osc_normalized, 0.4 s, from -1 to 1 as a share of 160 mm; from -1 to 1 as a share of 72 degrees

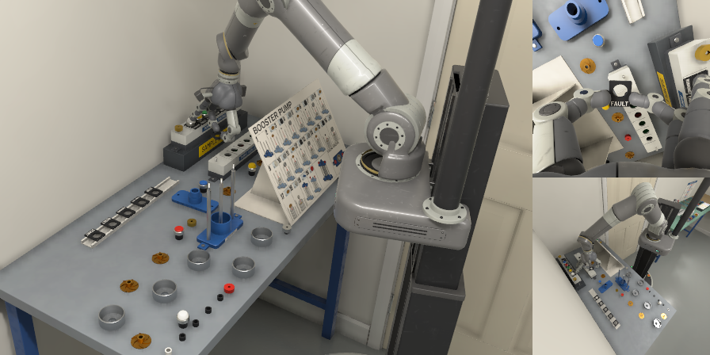R 542 -333 1009, 11 3 -99, 69 -72 5, 26, tips 0 -27 158, 30 114 166, 0 22 160, -30 111 167. Base. Camera 139 1292 1903, 13 -84 -53, -98 -19 6

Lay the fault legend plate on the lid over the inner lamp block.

[-0.125, -0.272, -0.169, 0.006, -0.002, -0.458, 0.85, 0.000, 0.000, 0.000, 0.000, 0.000, 0.000, 0.000, 0.000, 0.000, 0.000, 0.000, 0.000, 0.000, 0.000, 0.000]
